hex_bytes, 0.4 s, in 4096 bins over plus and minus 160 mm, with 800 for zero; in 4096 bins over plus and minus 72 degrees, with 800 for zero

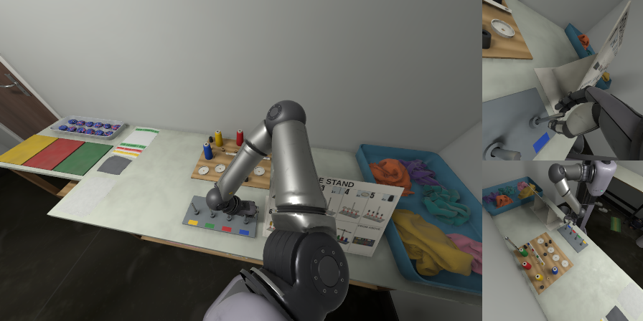R 22 619 263, 0 100 0, 99 0 16, 19, tips 12 23 105, 20 55 105, 5 55 105, -8 34 54. Base. Head -45 49. Camera 716, 0 75 66, 100 0 0

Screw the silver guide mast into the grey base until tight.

7FC806754800800800C2F800800800800800800800800800800800800800800800800800
